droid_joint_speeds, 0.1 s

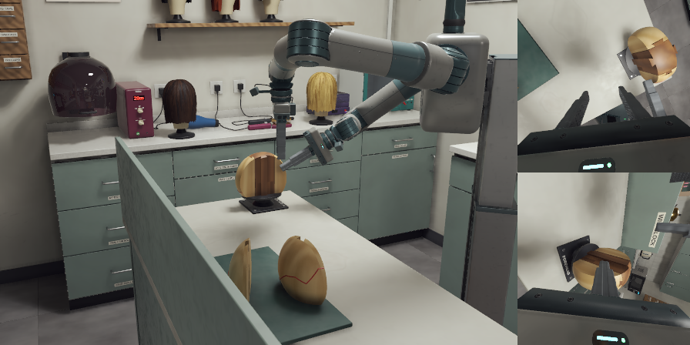R joints 51 18 -87 121 -4 -80 -17, 577 89 152, 78 38 -50, 45 22 86, 0. L joints 107 44 -115 116 -85 73 88, 547 231 241, 1 -1 -100, 34 -94 1, 72. Torso joints 844. Base. Camera 94 1742 635, 32 -91 -28, -94 -33 -1

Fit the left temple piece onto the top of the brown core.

[-0.01, 0.00, -0.01, -0.01, -0.02, 0.02, 0.01, 1.00, 0.06, 0.57, -0.06, 0.20, -0.10, 0.13, -0.74, 0.42, 0.009, 0.000, 0.000, 0.00]
